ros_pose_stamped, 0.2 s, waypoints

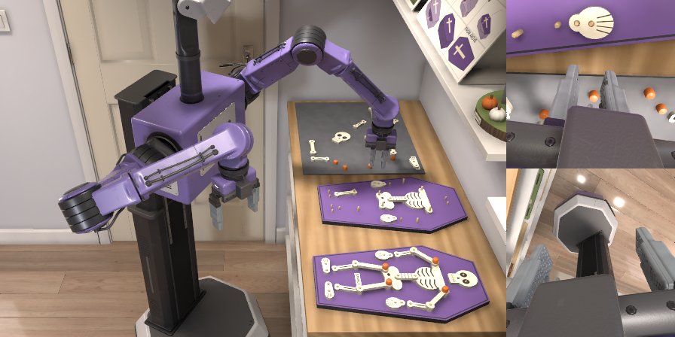R 343 -267 286, 0 0 -100, -38 -93 0, 94. L 500 391 73, 1 0 -100, -94 -33 -1, 27. Base. Camera 866 -1117 1146, -39 71 -59, 88 48 -1
right_pose: {position: {x: 0.3432, y: -0.2674, z: 0.2861}, orientation: {x: 0.981, y: -0.193, z: 0.001, w: 0.000}}
right_gripper: {position: 0.0940}
left_pose: {position: {x: 0.4998, y: 0.3907, z: 0.0732}, orientation: {x: -0.816, y: 0.578, z: -0.004, w: 0.002}}
left_gripper: {position: 0.0265}
base: {forward: 0.0000, left: 0.0000, turn_left: 0.000}

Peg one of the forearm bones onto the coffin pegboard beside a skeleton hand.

right_pose: {position: {x: 0.3433, y: -0.2675, z: 0.2859}, orientation: {x: 0.981, y: -0.193, z: 0.001, w: 0.000}}
left_pose: {position: {x: 0.4723, y: 0.4411, z: 0.0731}, orientation: {x: -0.915, y: 0.404, z: 0.001, w: 0.003}}
